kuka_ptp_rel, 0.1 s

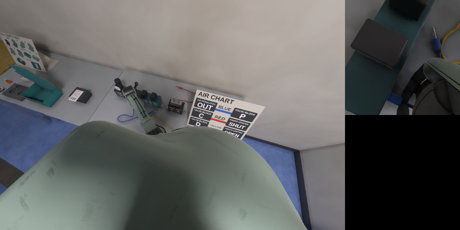R joints -67 25 74 0 -90 150, 319 587 886, -3 71 -70, 13 -70 -71, 0, tips 22 45 128, 25 66 131, 8 54 76, -14 51 67. Torso joints 755. Base. Camera 82 36 1714, 36 25 -90, 57 -82 0

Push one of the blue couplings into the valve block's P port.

PTP_REL {A1 0.09, A2 0.00, A3 0.00, A4 0.02, A5 0.00, A6 -0.08}
GRIP(0.2)
SET_thumb({thumb_x -0.7, thumb_y -6.7, thumb_z 3.4})
SET_index({index_x -1.5, index_y 8.0, index_z 3.7})
SET_middle({middle_x 0.0, middle_y 0.0, middle_z 3.6})
SET_ring({ring_x 0.0, ring_y -1.5, ring_z 3.6})
SET_base({forward -0.2, left 0.0, turn_left 0.06})
